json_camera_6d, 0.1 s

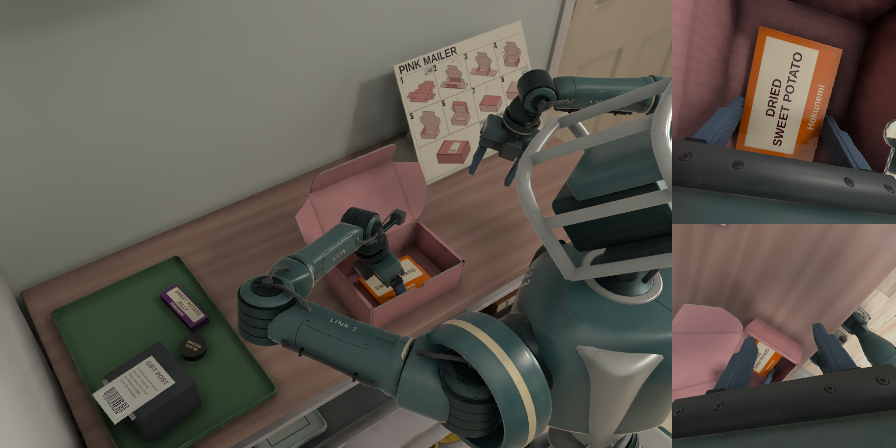R 315 -102 1322, -22 65 72, 95 32 0, 65. L 108 120 1349, 30 56 77, 55 56 -62, 88. Base. Camera 1021, 0 -74 -68
{"right": {"position": [0.315, -0.102, 1.322], "rotation": [0.229, -0.687, 0.690, 0.948, 0.319, 0.003], "gripper": 0.065}, "left": {"position": [0.108, 0.120, 1.349], "rotation": [0.777, -0.614, 0.138, 0.552, 0.560, -0.618], "gripper": 0.088}, "base": [0.000, 0.000, 0.000]}

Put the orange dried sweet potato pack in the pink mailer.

{"right": {"position": [0.315, -0.102, 1.322], "rotation": [0.229, -0.687, 0.690, 0.948, 0.318, 0.003], "gripper": 0.065}, "left": {"position": [0.108, 0.120, 1.349], "rotation": [0.777, -0.614, 0.139, 0.552, 0.560, -0.618], "gripper": 0.103}, "base": [0.000, 0.000, 0.000]}
